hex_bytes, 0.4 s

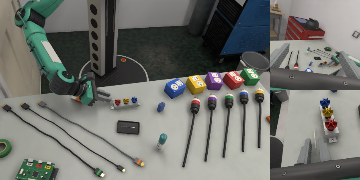R -38 720 581, 80 57 20, 25 0 -97, 16. L 478 281 920, -42 7 -90, -90 -17 41, 110. Camera 745, 8 75 66, 99 -11 0

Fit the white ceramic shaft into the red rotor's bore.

7BC7E783F7DD80181FD9F800800801800800800000
